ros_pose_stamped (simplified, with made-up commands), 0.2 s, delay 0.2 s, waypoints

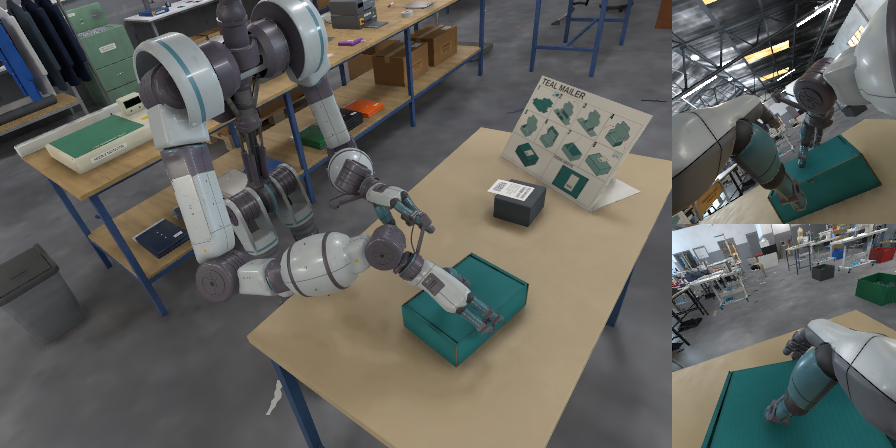R 735 -28 890, 30 61 -73, 87 -48 -5, 99, tips 22 -1 154, 30 118 155, 6 118 155. L 544 6 979, 71 -10 -70, -69 9 -72, 86, tips 21 14 152, 21 -130 153, 8 -55 93. Base. Camera 1049 -662 1673, -61 52 -60, 73 67 -17
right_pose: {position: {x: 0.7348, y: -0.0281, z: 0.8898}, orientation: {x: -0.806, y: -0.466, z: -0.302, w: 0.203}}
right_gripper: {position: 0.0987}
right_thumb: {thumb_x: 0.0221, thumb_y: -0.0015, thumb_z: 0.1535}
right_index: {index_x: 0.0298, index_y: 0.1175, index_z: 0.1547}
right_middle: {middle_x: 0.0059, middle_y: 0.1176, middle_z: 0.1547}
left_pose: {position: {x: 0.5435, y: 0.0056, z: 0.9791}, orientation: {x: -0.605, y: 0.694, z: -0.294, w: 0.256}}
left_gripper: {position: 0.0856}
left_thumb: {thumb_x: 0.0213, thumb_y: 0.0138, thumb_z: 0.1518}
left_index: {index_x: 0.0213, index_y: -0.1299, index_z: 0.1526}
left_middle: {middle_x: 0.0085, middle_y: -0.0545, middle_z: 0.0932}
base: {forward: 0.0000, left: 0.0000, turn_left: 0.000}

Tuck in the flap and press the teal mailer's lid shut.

right_pose: {position: {x: 0.7366, y: -0.0289, z: 0.9080}, orientation: {x: -0.806, y: -0.470, z: -0.307, w: 0.189}}
right_gripper: {position: 0.0910}
right_thumb: {thumb_x: 0.0143, thumb_y: 0.0045, thumb_z: 0.1534}
right_index: {index_x: 0.0298, index_y: 0.1160, index_z: 0.1547}
right_middle: {middle_x: 0.0059, middle_y: 0.1161, middle_z: 0.1548}
left_pose: {position: {x: 0.5431, y: 0.0343, z: 0.9782}, orientation: {x: -0.605, y: 0.694, z: -0.294, w: 0.256}}
left_gripper: {position: 0.0821}
left_thumb: {thumb_x: 0.0212, thumb_y: 0.0108, thumb_z: 0.1528}
left_index: {index_x: 0.0213, index_y: -0.1279, index_z: 0.1536}
left_middle: {middle_x: 0.0084, middle_y: -0.0544, middle_z: 0.0935}
base: {forward: 0.0001, left: -0.0002, turn_left: -0.001}
